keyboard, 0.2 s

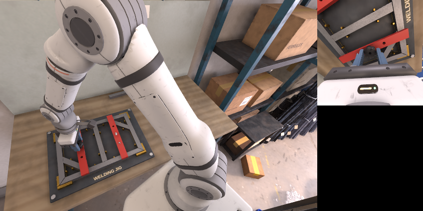R -270 608 313, 1 100 0, 14 0 -99, 37. Base. Camera 671, 8 73 68, 99 -12 0

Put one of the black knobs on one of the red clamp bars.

> e10 x10
